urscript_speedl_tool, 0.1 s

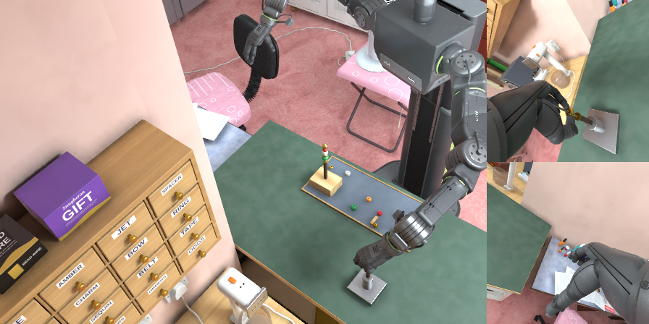R -90 1117 1450, 0 100 0, -84 0 -54, 81, tips 13 -10 103, 18 89 104, 3 90 105, -11 90 102, -24 88 86. L 173 1279 676, 0 100 0, 99 0 10, 5, tips 14 -26 91, 15 -49 92, 5 -38 54, -8 -35 49, -18 -35 44. Base. Camera 1433, -11 76 65, 99 14 0

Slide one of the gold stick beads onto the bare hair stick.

speedl(in_tool([0.000, 0.000, 0.000, 0.00, 0.00, 0.00]), a=5) # right
rq_move(0) # right
set_thumb([0.000, 0.000, 0.000]) # right
set_index([0.000, 0.000, 0.000]) # right
set_middle([0.000, 0.000, 0.000]) # right
set_ring([0.000, 0.000, 0.000]) # right
set_little([0.000, 0.000, 0.000]) # right
speedl(in_tool([0.000, 0.000, 0.000, 0.00, 0.00, 0.00]), a=5) # left
rq_move(234) # left
set_thumb([-0.001, 0.011, 0.000]) # left
set_index([0.000, 0.000, 0.000]) # left
set_middle([0.000, 0.000, 0.000]) # left
set_ring([0.000, 0.000, 0.000]) # left
set_little([0.000, 0.000, 0.000]) # left
set_base([0.000, 0.000, 0.00])
